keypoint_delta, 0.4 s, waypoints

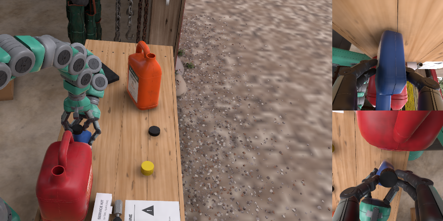R -230 956 968, -3 100 -5, -98 -4 -18, 29, tips 0 -23 145, 12 23 146, -12 23 146. L -222 1053 998, -12 62 -77, 99 0 -16, 46, tips 0 33 146, 12 -29 147, -12 -32 147. Camera 1990, 7 65 75, 99 -11 0

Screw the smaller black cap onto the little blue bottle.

R500509500485499498514500503t500524490i500479492m500479492 L500500500485500502515500498t500493499i500506499m500506499
